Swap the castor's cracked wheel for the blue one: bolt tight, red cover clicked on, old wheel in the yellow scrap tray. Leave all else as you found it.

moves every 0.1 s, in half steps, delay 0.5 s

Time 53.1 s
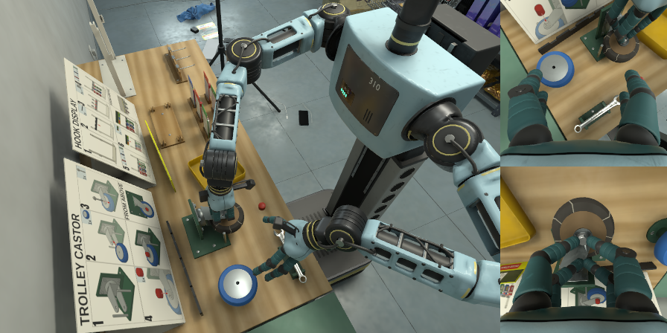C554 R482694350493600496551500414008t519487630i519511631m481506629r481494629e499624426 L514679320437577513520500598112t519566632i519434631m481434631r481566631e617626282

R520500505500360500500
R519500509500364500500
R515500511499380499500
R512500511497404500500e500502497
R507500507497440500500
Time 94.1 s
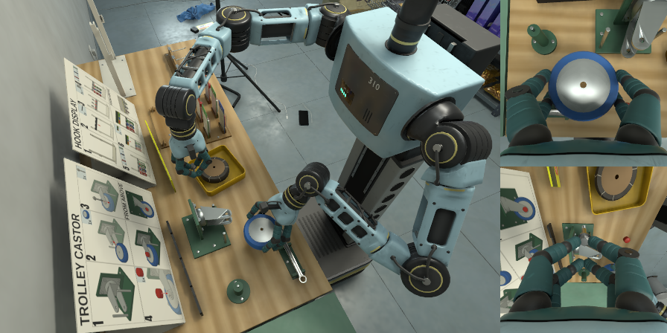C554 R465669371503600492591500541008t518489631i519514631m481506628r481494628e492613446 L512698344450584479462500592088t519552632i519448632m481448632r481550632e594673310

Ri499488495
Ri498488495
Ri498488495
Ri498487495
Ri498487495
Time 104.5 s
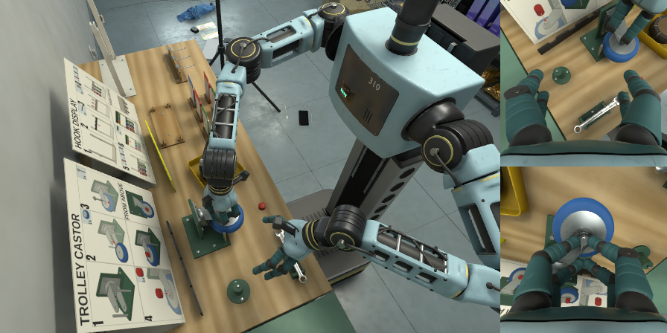C554 R482693351493600497540500409008t519488630i519513630m481506628r481494628e499624427 L514679320437577513520500598112t519564631i519436631m481436631r481564631e619638285

R515502519501650501500e503504500
R518502516501652501500e503506500
R520502513500652500500e501506496
R522502509500652500500e501506499
R521502503500650500500e501506499
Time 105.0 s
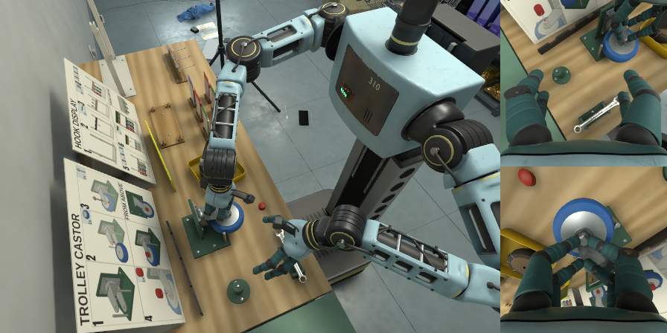C554 R482693355493600504446500416008t519488630i519513630m481506628r481494628e499623426 L514679320437577513520500598112t519564631i519436631m481436631r481564631e619638285

R523502499500650500500
R520500493500652500500
R518500492500648500500
R514500491501630499500e501504499
R510500492501604499500
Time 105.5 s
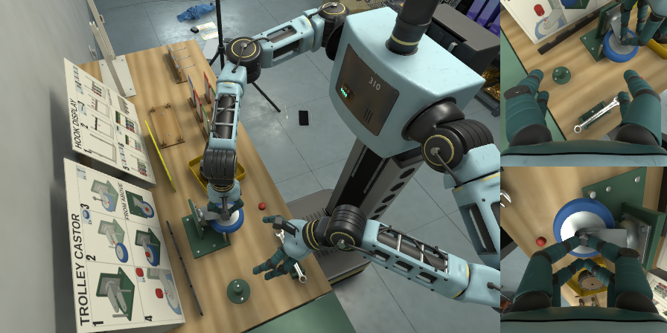C554 R487693357502600508402500520008t519488630i519513630m481506628r481494628e499624426 L514679320437577513520500598112t519564631i519436631m481436631r481564631e619638285

R504500496500566500500
R503500500
hold
hold
hold
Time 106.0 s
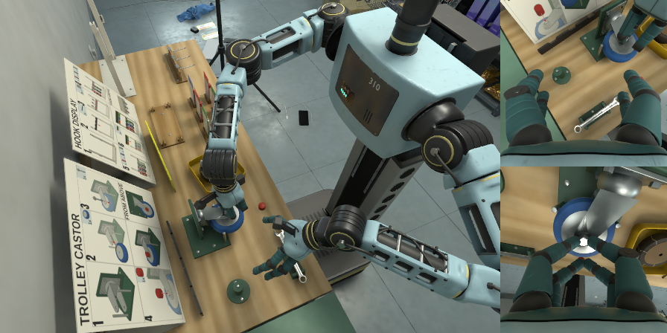C554 R490693354508600504458500591008t519488630i519513630m481506628r481494628e499625427 L514679320437577513520500598112t519564631i519436631m481436631r481564631e619638285

Rt500506498i500492497m500496498r500504498
Rt500502499i500497499m500499499r500502499
Rt500499500i500501500m500501500r500499500
Rt500497500i500503500m500503500r500497500
Rt500495500i500505500m500505500r500495500
Rt500495500i500506500m500508501r500492501
Rt500495500i500504500m500508502r500491502
Rt500498500m500506502r500493502
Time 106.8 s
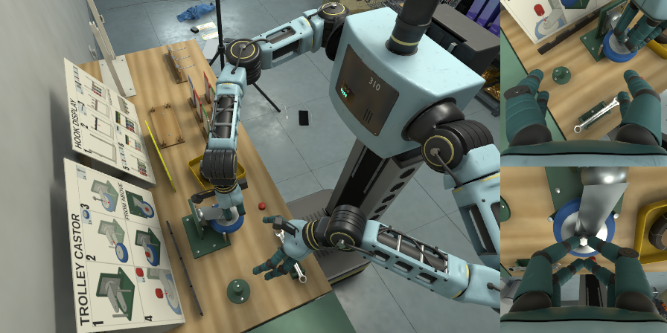C554 R490693354508600503466500594009t519487631i519513630m481507628r481494628e499625427 L514679320437577513520500598112t519564631i519436631m481436631r481564631e619638285

R502498504500496500500m500504502r500495502
R500498506500474500500m500503501
R496498510500444500500
R493496513500406500500r500499500
R489496515500378500500e503494494
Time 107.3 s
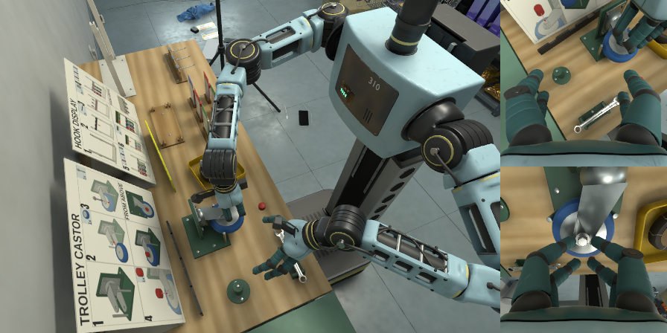C554 R490694354508600503466500594022t519481631i519519631m481515629r481485630e499625427 L513679320437577513520500598112t519564631i519436631m481436631r481564631e619638285

R486496515500362500500e501490496
R482496514500354500500e500490497
R481498509500352500500e500494497
R478498504500352500500e501496499
R479498500500352500500e501496499
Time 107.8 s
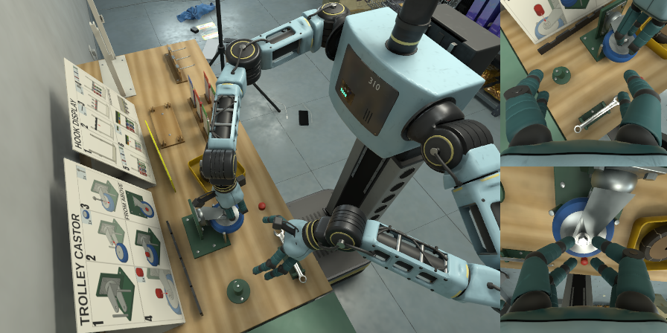C554 R489693355506600505435500576022t519481631i519519631m481519631r481482631e499625427 L514679320437577513520500598112t519564631i519436631m481436631r481564631e619638285

R481498494500352500500e503496494
R485498489500352500500e503496494
R487498485500352500500e503498494
R491500483500352500500e501500499
R495500482500352500500e501502499
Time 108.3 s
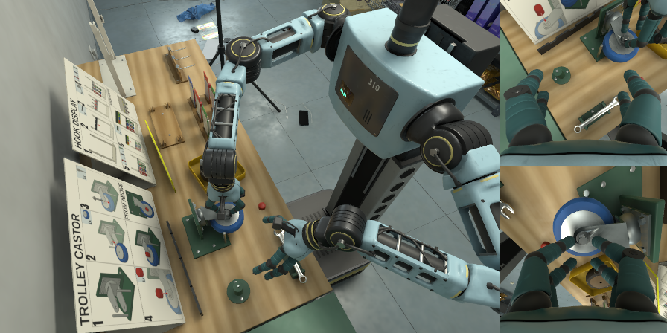C554 R485693357498600508402500480022t519481631i519519631m481519631r481481631e499623427 L514679320437577513520500598112t519564631i519436631m481436631r481564631e619638285

R501500482500352500500e501502499
R503498481500352500500e501504499
R508498483499350499500e500504500
R512498484499350499500e500506503
R516498488497352500500e499506501
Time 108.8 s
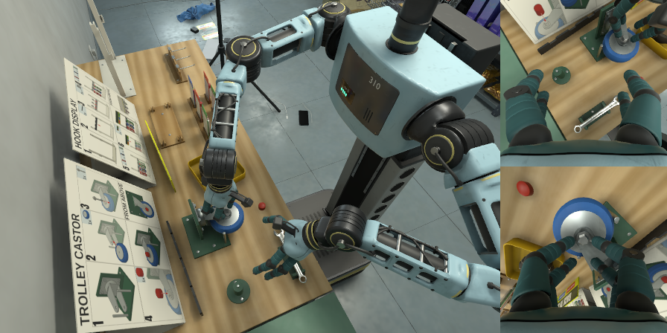C554 R481693353492600502482500402022t519481631i519519631m481519631r481481631e499623426 L514679320437577513520500598112t519564631i519436631m481436631r481564631e619638285

R519498491499352501500e500504500
R522500496499352501500
R524500500500352500500
R523500505500352500500
R522502509500356500500e503506497
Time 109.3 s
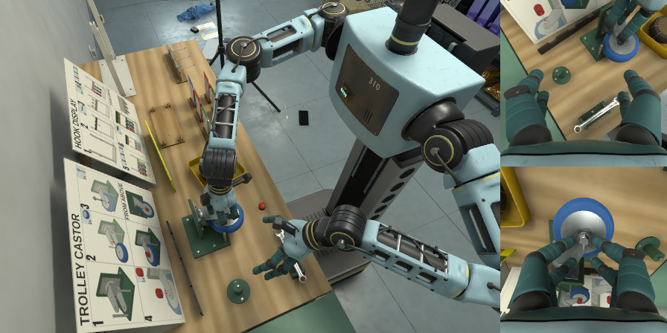C554 R483693349494600494572500430022t519481631i519519631m481519631r481481631e499624427 L514679320437577513520500598112t519564631i519436631m481436631r481564631e619638285

R517502511499372499500e503504497
R513502512500398500500t500504500i500496500m500496500r500505500e503504497
R509502508500436500500e503502497
R506500505t500504500m500496500
Rt500504500i500496500m500496500r500505500
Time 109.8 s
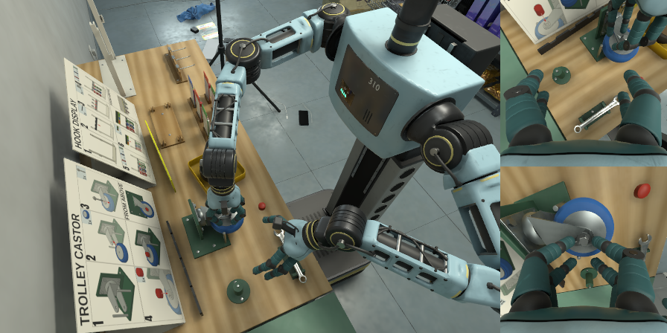C554 R488693348503600493592500540022t519481631i519519631m481519631r481481631e499625427 L514679320437577513520500598112t519564631i519436631m481436631r481564631e619638285

Rt500499500m500496500
Ri500496500m500496500
Rt500502499i500499499m500498499r500502499
Rt500506498i500494497m500494497r500506497
R499500501500504500500t500507498i500494497r500506497
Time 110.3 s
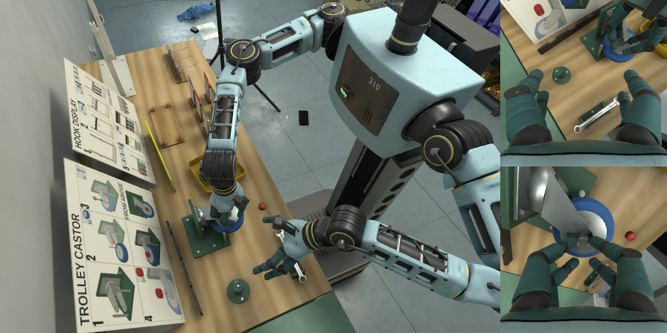C554 R489694349506600495563500577014t519485631i519515631m481515631r481486631e499625427 L514679320437577513520500598112t519564631i519436631m481436631r481564631e619638285

R497500500500526500500i500493498m500495498r500505498
R494500497500554500500i500492498m500496499r500504499
R490500496500592500500t500505498i500491496m500495498r500505498
R486500495500622500500t500506498i500489496m500494498r500506497e501498499
R481502497499640501500t500507498m500494497r500507497e500494500
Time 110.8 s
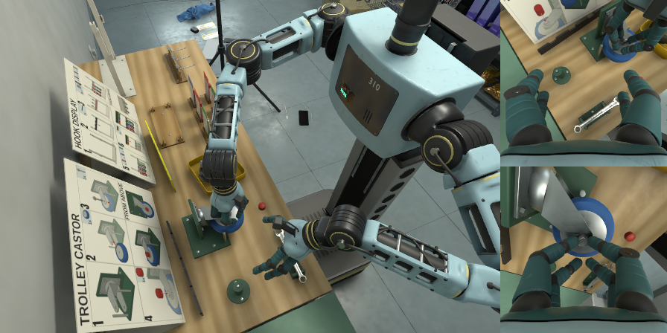C554 R489694349506600495564500577010t519487630i519513630m481508629r481493629e499625427 L514679320437577513520500598112t519564631i519436631m481436631r481564631e619638285

R479502500499646501500e500494497
R479502505499648501500e500496500
R479502511500648500500e501496496
R481502515500648500500e501496496
R484502518500650500500e503498494
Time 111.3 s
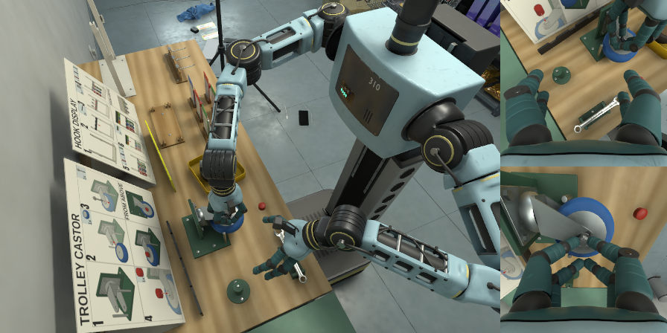C554 R487694348502600492597500522009t519488630i519512630m481507628r481494628e499625427 L514679320437577513520500598112t519564631i519436631m481436631r481564631e619638285

R488502522500650500500e501498499
R493502523499648501500e500500500
R497502524499648501500e500500500
R501502525501648501500e503502497
R505502524500650500500e503502494
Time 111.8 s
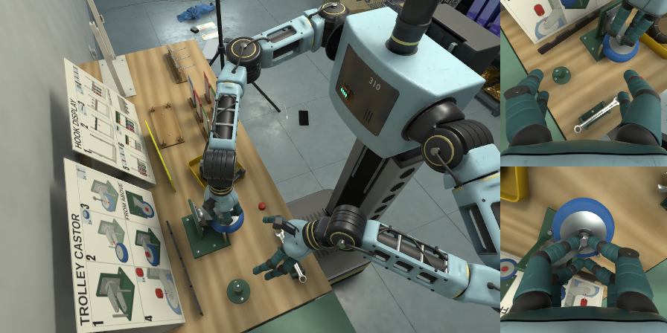C554 R482694349494600495565500424009t519488630i519513630m481507628r481494628e499624426 L514679320437577513520500598112t519564631i519436631m481436631r481564631e619638285

R509502522500650500500e503506497
R514502521500648500500e501504496
R516502518501648501500e503506497
R520502513501648501500e503506497
R522502509500650500500e501508496
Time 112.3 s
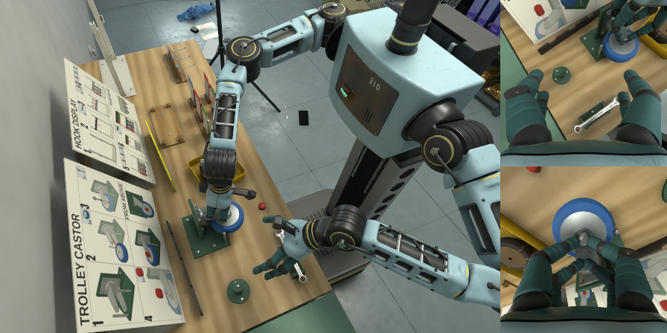C554 R482694354492600504454500411009t519488630i519512630m481507628r481495628e499623426 L514679320437577513520500598112t519564631i519436631m481436631r481564631e619638285

R521502503500650500500e503510497
R523502499500648500500e501510499
R521500495501648499500e501506499
R519500491501644499500
R514500491501628499500
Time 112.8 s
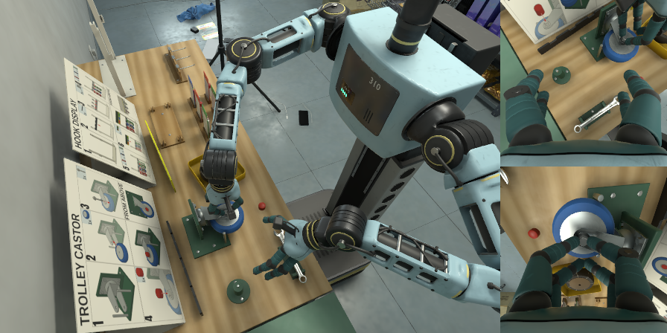C554 R485694357498600508401499489009t519488630i519512630m481507628r481495628e499624426 L514679320437577513520500598112t519564631i519436631m481436631r481564631e619638285

R511500491500602500500
R507500495500564500500
R504500498500532500500
hold
hold
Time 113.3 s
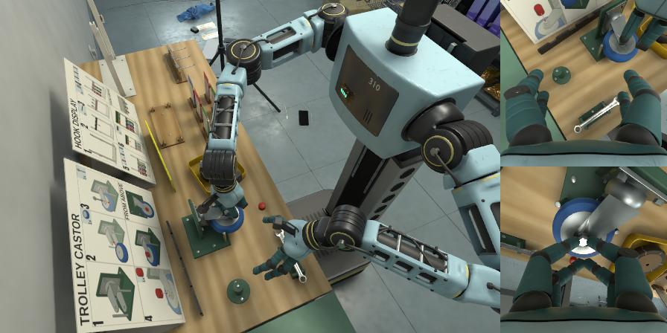C554 R489694355507600505441500581009t518487630i519512630m481507628r481495628e499626427 L514679320437577513520500598112t519564631i519436631m481436631r481564631e619638285

hold
Rt500506498i499492497m500495498r500505498
Rt500502499i500497499m500498499r500502499
Rt500499500i500501500m500501500r500499500
Rt500497500i500503500m500503500r500497500
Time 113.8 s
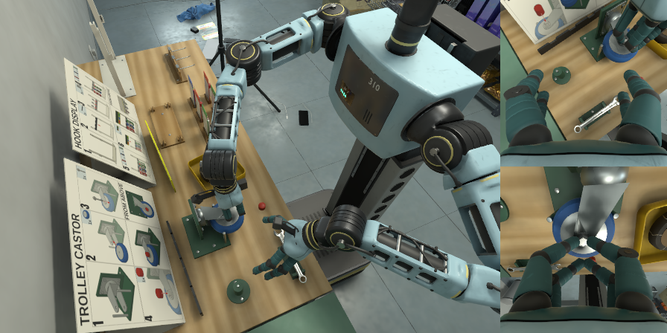C554 R490694354508600503466500594011t518486630i519513630m481508629r481493629e499626427 L514679320437577513520500598112t519564631i519436631m481436631r481564631e619638285

Rt500495500i500505500m500505500r500495500
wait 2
Rm500505501r500494501
R500498503500496500500m500505502r500493502
R499498507500474500500i500501501m500505502
R496496510500444500500t500499501m500504502r500496502
R492496515500406500500m500503501r500497501e501492499
R488496516500378500500i500501500e501488499
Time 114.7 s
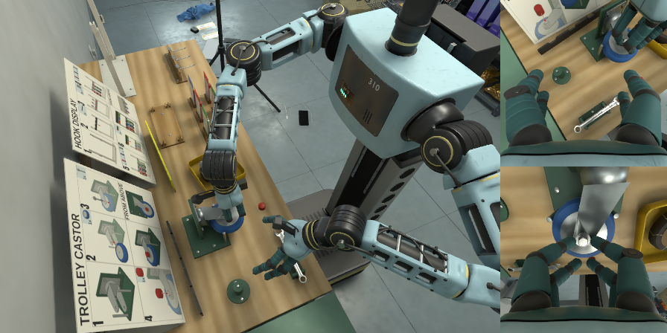C554 R490694354508600503466500594020t518482630i519518630m481513629r481488629e499626427 L514679320437577513520500598112t519564631i519436631m481436631r481564631e619638285

R485496516500360500500e501486496
R484496512500354500500
R481496509500350500500
R480498504500350500500
R479500500499350499500e500496497
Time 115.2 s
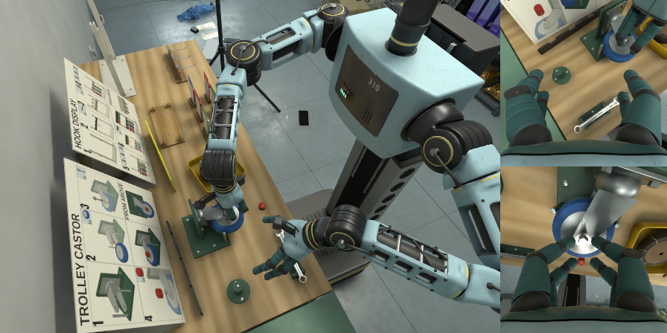C554 R489694356506600507428500569022t518481631i519519631m481518631r481482631e499625426 L514679320437577513520500598112t519564631i519436631m481436631r481564631e619638285

R481500494500350500500e501494496
R483498489500350500500e501494496
R487498485500350500500e501498499
R491498483500352500500e501500499
R495498482500352500500
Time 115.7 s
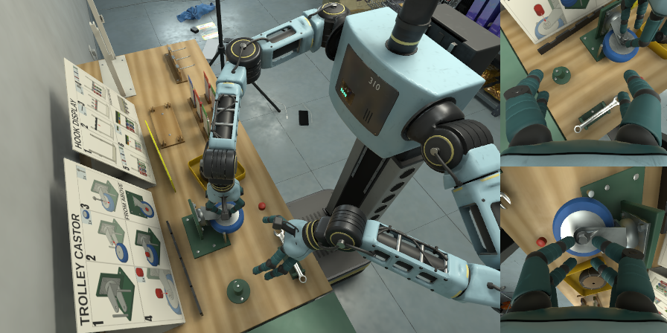C554 R484693356496600508409500458023t518481631i519519631m481519631r481481631e499624427 L514679320437577513520500598112t519564631i519436631m481436631r481564631e619638285

R501498482500350500500
R503500481499350499500e500502500
R508500483499350499500e500502500
R512498484500350500500e501502501
R516498488499350501500e500506500
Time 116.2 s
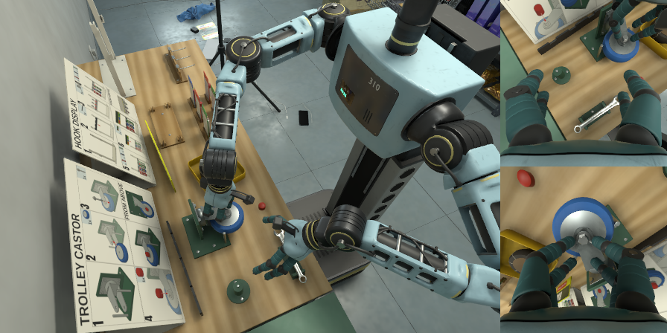C554 R481693353492600502484500401023t518481631i519519631m481519631r481481631e499623426 L514679320437577513520500598112t519564631i519436631m481436631r481564631e619637285

R521498492499350501500e500506500
R522500496499352499500e501508499
R524500500500352500500e503510497
R523502505500350500500e503508497
R522502509500354500500e503504497
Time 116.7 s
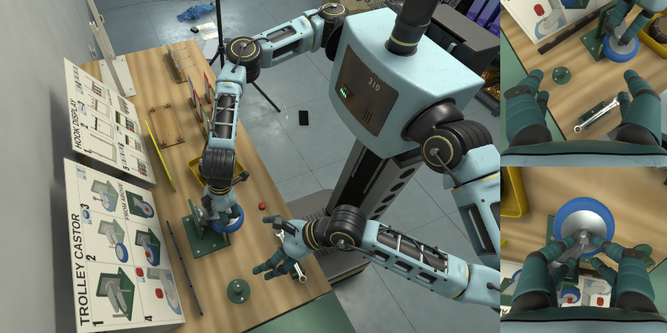C554 R483693348496600493587500450023t518481631i519519631m481519631r481481631e499624427 L514679320437577513520500598112t519564631i519436631m481436631r481564631e619638285

R517502511499372499500
R513500512499398499500t500506500i500495500m500495500r500505500
R510500509499436499500
R505500507500468500500t500506500i500495500m500495500r500505500
Rt500501500i500495500m500495500r500505500
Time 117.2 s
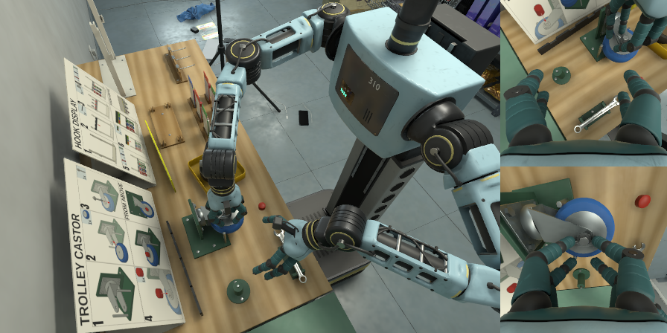C554 R488694348504600493590500544023t518481631i519519631m481519631r481481631e499625427 L514679320437577513520500598112t519564631i519436631m481436631r481564631e619638285

Rt500503499i500498499m500498499r500502499
Rt500506497i500493497m500494497r500506497
R500500503500504500500t500507497i500492497m500494497r500506497
R499500499500528500500i500492497m500494498r500506498
R494500497500556500500t500506498i500491496m500495498r500505498
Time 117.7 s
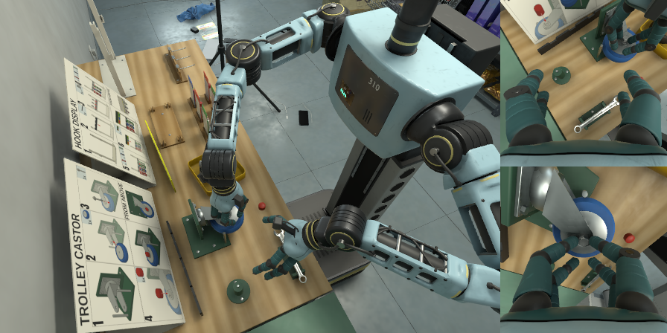C554 R489694350507600495560500580013t519486632i519515631m481513631r481486631e499626427 L514679320437577513520500598112t519564631i519436631m481436631r481564631e619638285

R491500495499594501500t500507498i500490496m500495498r500505498
R486502495499622501500i500488496m500495498r500506498e499496501
R481502497500640500500t500508497i500488495m500494497e500490497
R479502500500648500500
R478502504500650500500
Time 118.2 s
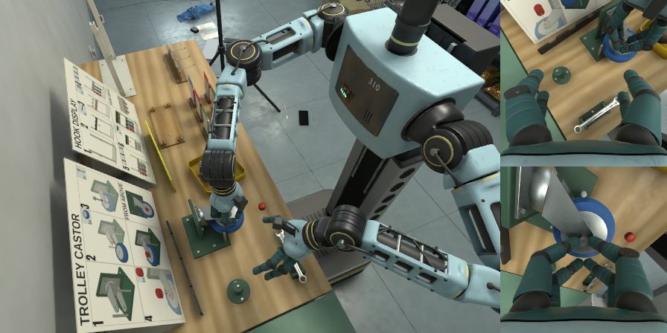C554 R489694349506600495570499572009t518488630i519513630m481507628r481493629e499626427 L514679320437577513520500598112t519564631i519436631m481436631r481564631e619638285

R479502508500650500500
R482502514500650500500
R484502518499650501500e500494500
R487502520499650501500e500492497
R490502523499650501500e500494497
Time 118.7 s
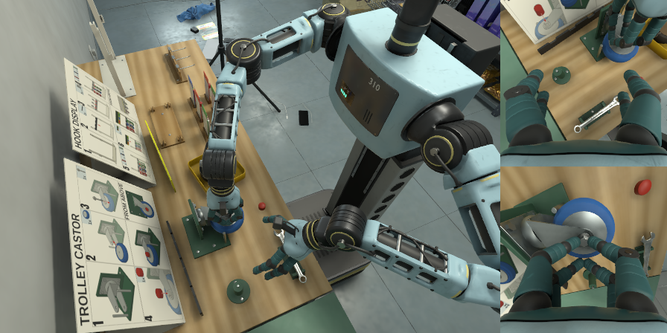C554 R485694348499600492598500483009t518488630i519513630m481506628r481494629e499625427 L514679320437577513520500598112t519564631i519436631m481436631r481564631e619638285

R494502524500650500500e501496496
R500502524500650500500
R505502524501650501500
R509502522501650501500
R512502519501650501500
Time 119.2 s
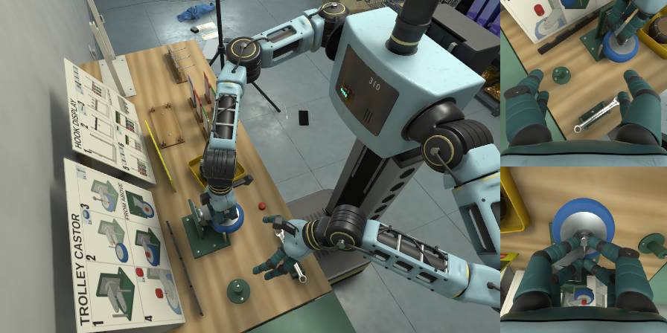C554 R482694351492600497530500405008t518488630i519513630m481506628r481494629e499624427 L514679320437577513520500598112t519564631i519436631m481436631r481564631e619638285

R516502518500650500500e501504499
R518502513500650500500e501504499
R520502510500650500500e501502499
R520500505501650501500e503506497
R521500500501650501500e503508497
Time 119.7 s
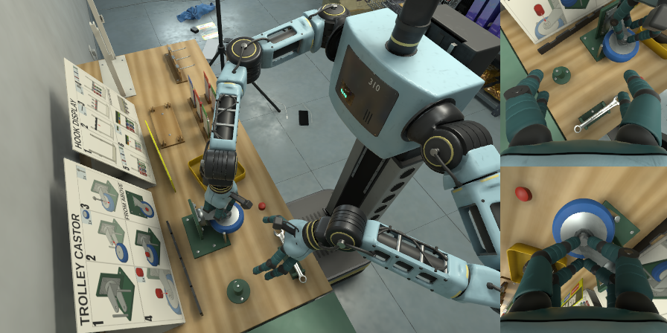C554 R483694355494600506429500430008t518488630i519513630m481506628r481494629e499624426 L514679320437577513520500598112t519564631i519436631m481436631r481564631e619638285

R520500496500650500500e500508497
R518500492500648500500e501508499
R514500491500628500500e501506499
R510500492501604499500e503506497
R506500497500564500500
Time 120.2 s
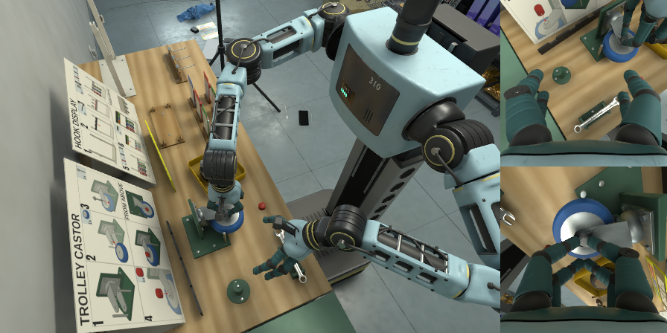C554 R488694356503600508409499541008t518488630i519512630m481506628r481494629e499625426 L514679320437577513520500598112t519564631i519436631m481436631r481564631e619638285

R503500500500532500500
hold
hold
hold
Rt500506498i499491497m500496498r500504498
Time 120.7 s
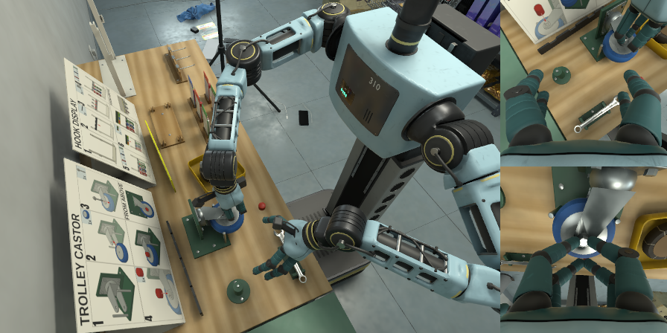C554 R490694354508600503461500592008t518488630i519512630m481506628r481494629e499626427 L514679320437577513520500598112t519564631i519436631m481436631r481564631e619638285

Rt500502499i500497499m500499499r500501499
Rt500499500i500501500m500501500r500499500
Rt500497500i500503500m500503500r500497500
Rt500495500i500505500m500505500r500495500
hold
Ri500502500
R503498503m500502501r500497501
R503498503500496500500i500501500m500504501r500495501
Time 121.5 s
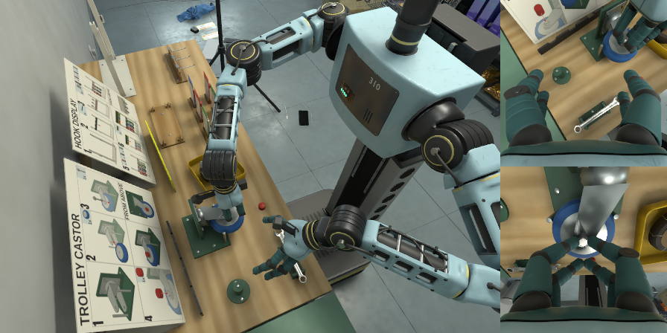C554 R490694354508600503466500594012t518486631i519514630m481508628r481492629e499626427 L514679320437577513520500598112t519564631i519436631m481436631r481564631e619638285

R500496506500474500500t500499500m500505502r500494501
R496496510500444500500i500501501m500505502r500495502
R492496515500406500500i500501501m500504502
R488496516500378500500m500503501r500498501e501494496
R485496516500360500500e500490497
R482496514500354500500r500499500e500492497
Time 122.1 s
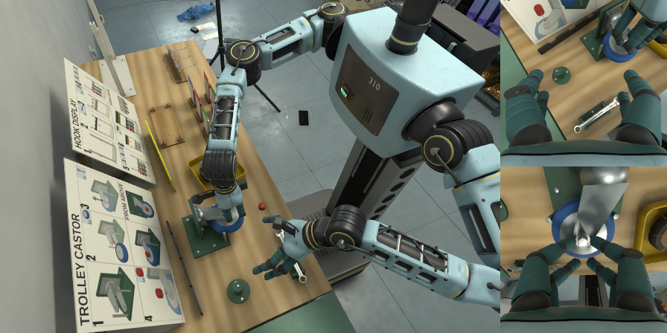C554 R490694354508600503464500593020t518482631i519517630m481514629r481486629e499626427 L514679320437577513520500598112t519564631i519436631m481436631r481564631e619637285

R479496508500350500500e500492497
R479498502500350500500e501494496
R480500498500350500500e501494496
R481498494500350500500e501496496
R484498491500350500500e500498497
